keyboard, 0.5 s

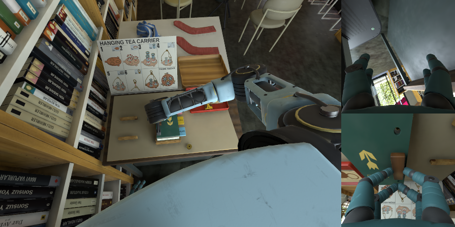R -60 630 356, -4 88 46, -100 0 -10, 17, tips 18 -16 130, 19 17 130, -19 5 126, -19 -5 126. L -137 880 11, 52 66 54, -30 -46 84, 112, tips 19 66 131, 19 -66 131, -19 -66 131, -19 66 131. Base. Head -27 60. Camera 1529, 0 87 50, 100 0 0

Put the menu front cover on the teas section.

R> d2 f7 w1 x15
